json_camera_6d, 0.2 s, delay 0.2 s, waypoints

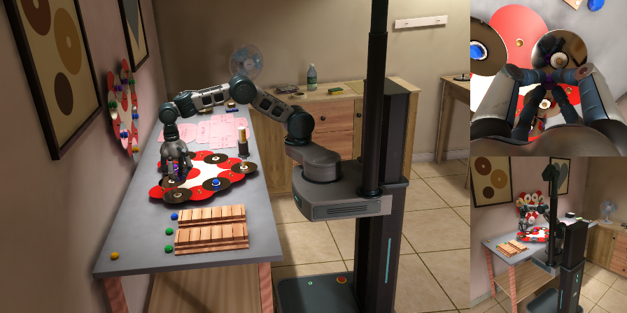R -225 78 1576, 9 91 41, -97 -1 24, 21, tips 0 -19 157, 21 0 157, 0 20 157, -19 0 157. Base. Camera 793, -9 -91 -41
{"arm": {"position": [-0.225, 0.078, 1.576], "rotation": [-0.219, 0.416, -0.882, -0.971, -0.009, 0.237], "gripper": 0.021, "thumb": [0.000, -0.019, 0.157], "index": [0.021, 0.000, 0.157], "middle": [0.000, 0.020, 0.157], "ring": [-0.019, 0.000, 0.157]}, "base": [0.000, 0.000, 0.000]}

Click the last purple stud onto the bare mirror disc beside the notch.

{"arm": {"position": [-0.267, 0.066, 1.669], "rotation": [-0.222, 0.413, -0.883, -0.971, -0.015, 0.238], "gripper": 0.007, "thumb": [0.000, -0.009, 0.153], "index": [0.007, 0.000, 0.151], "middle": [0.000, 0.004, 0.150], "ring": [-0.004, 0.000, 0.150]}, "base": [0.000, 0.000, 0.001]}
